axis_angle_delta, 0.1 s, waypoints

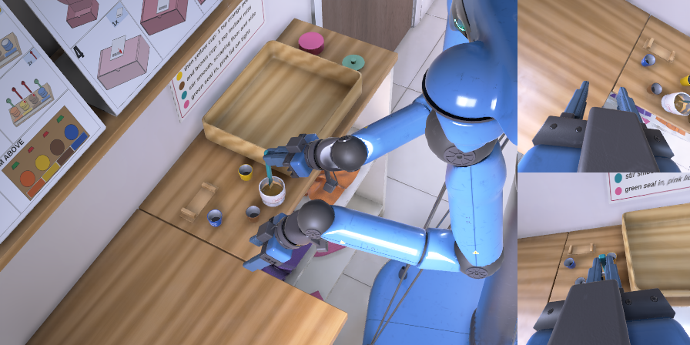R 480 -34 145, 85 -21 -47, -24 -97 0, 11. L 470 215 118, 65 0 -76, 0 -100 0, 54. Base. Camera 139 1037 1554, 20 -57 -79, -97 -21 -10

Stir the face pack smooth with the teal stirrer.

right position: -2.2 0.5 0.0; rotation: -0.74 -0.43 -0.52 0.3; gripper: 0.0
left position: 0.0 0.0 0.0
base: 0.0 0.0 0.0
